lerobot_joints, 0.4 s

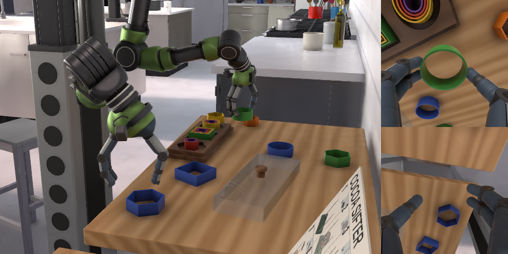R joints 62 -9 124 40 -102 116, 290 -472 967, 0 1 -100, -96 -26 0, 68, tips 0 -43 145, 12 42 147, -12 42 147. L joints -1 -21 125 -34 -82 -123, 362 276 917, 0 0 -100, 53 85 0, 64, tips 0 40 145, 12 -41 146, -12 -40 146. Torso joints 715. Base. Camera 653 -1268 1336, -28 91 -29, 96 30 0
{"right_j1.pos": 62.4, "right_j2.pos": -8.8, "right_j3.pos": 123.7, "right_j4.pos": 40.0, "right_j5.pos": -101.7, "right_j6.pos": 115.6, "right_grip.pos": 54, "right_thumb_x.pos": 0.0, "right_thumb_y.pos": -43.3, "right_thumb_z.pos": 145.4, "right_index_x.pos": 11.5, "right_index_y.pos": 42.1, "right_index_z.pos": 146.5, "right_middle_x.pos": -11.5, "right_middle_y.pos": 42.2, "right_middle_z.pos": 146.5, "left_j1.pos": -1.0, "left_j2.pos": -20.8, "left_j3.pos": 125.1, "left_j4.pos": -33.8, "left_j5.pos": -82.1, "left_j6.pos": -123.0, "left_grip.pos": 50, "left_thumb_x.pos": 0.0, "left_thumb_y.pos": 40.3, "left_thumb_z.pos": 145.0, "left_index_x.pos": 11.5, "left_index_y.pos": -40.5, "left_index_z.pos": 146.5, "left_middle_x.pos": -11.5, "left_middle_y.pos": -40.1, "left_middle_z.pos": 146.4, "t1.pos": 715.0, "forward.pos": 0.0, "left.pos": 0.0, "turn_left.pos": 0.0}

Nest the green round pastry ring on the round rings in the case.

{"right_j1.pos": 62.4, "right_j2.pos": -8.8, "right_j3.pos": 123.7, "right_j4.pos": 40.0, "right_j5.pos": -101.7, "right_j6.pos": 115.6, "right_grip.pos": 55, "right_thumb_x.pos": 0.0, "right_thumb_y.pos": -43.6, "right_thumb_z.pos": 145.4, "right_index_x.pos": 11.5, "right_index_y.pos": 42.9, "right_index_z.pos": 146.5, "right_middle_x.pos": -11.5, "right_middle_y.pos": 42.5, "right_middle_z.pos": 146.6, "left_j1.pos": -2.0, "left_j2.pos": -37.0, "left_j3.pos": 132.7, "left_j4.pos": -35.0, "left_j5.pos": -75.8, "left_j6.pos": -117.5, "left_grip.pos": 38, "left_thumb_x.pos": 0.0, "left_thumb_y.pos": 30.8, "left_thumb_z.pos": 144.0, "left_index_x.pos": 11.5, "left_index_y.pos": -32.8, "left_index_z.pos": 145.6, "left_middle_x.pos": -11.5, "left_middle_y.pos": -32.3, "left_middle_z.pos": 145.5, "t1.pos": 715.0, "forward.pos": 0.0, "left.pos": 0.0, "turn_left.pos": 0.0}
